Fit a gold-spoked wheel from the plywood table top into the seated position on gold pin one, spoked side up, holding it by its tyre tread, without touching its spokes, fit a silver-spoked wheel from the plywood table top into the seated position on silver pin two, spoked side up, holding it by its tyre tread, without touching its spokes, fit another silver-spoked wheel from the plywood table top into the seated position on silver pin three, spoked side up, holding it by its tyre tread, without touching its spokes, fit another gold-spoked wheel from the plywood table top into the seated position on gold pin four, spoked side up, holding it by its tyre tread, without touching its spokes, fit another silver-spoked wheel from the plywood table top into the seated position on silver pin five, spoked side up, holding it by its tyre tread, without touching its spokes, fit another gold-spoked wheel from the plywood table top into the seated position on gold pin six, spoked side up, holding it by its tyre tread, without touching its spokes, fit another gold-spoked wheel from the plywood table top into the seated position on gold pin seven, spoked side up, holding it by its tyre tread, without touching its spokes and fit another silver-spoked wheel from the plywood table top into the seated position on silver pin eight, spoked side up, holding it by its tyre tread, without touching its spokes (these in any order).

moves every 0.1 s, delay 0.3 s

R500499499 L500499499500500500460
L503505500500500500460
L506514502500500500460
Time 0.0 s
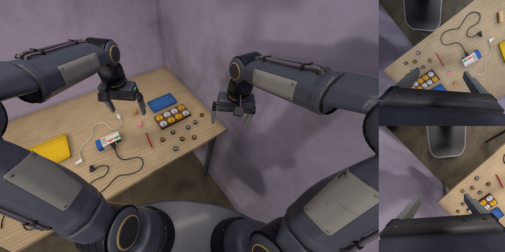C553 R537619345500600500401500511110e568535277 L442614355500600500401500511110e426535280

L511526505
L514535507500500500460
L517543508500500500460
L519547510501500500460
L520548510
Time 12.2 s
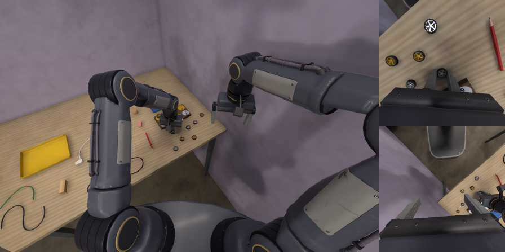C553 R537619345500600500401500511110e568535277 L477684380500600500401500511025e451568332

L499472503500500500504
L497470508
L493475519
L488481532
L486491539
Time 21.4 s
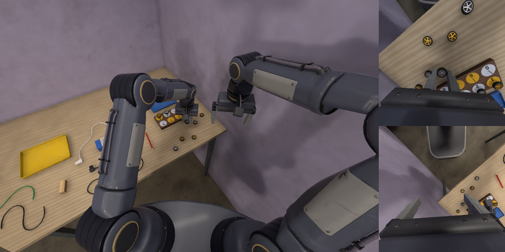C553 R537619345500600500401500511110e567535277 L497673390501600505401500511025e463569331

L471500538
L474501533
L480503526
L486506518
L493507508
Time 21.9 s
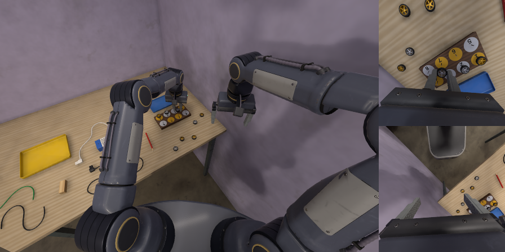C553 R537619345500600500401500511110e568535277 L482669410501600505401500511025e458580337

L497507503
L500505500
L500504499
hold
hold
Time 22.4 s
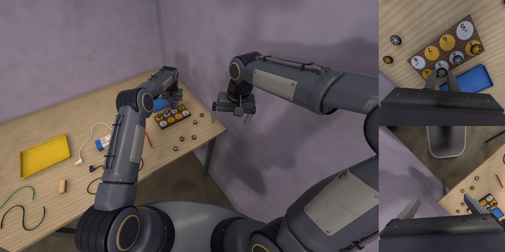C553 R537619345500600500401500511110e568535277 L477672417501600505401500511025e457590341

hold
L500495499
L499491497
L494489488498500500500
L488490477496500500500
L481493468494500501500
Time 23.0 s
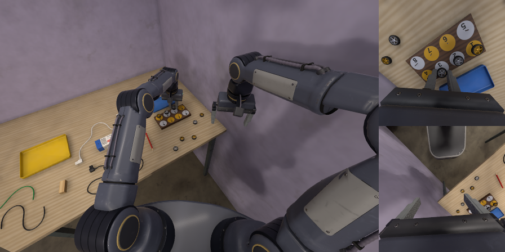C553 R537619345500600500401500511110e568535277 L477673417501600505401500511025e457590341

L478496463492500501500
L478499462492500501500
L480501465492500500500
L483503472494500500500
L488504480496500500500
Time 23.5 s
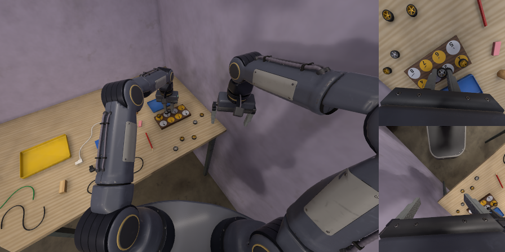C553 R537619345500600500401500511110e568535277 L471669407500600499401500511025e451578337

L495506489
L498507495499500501500
L500506499
L500503500500500500500
L500501499
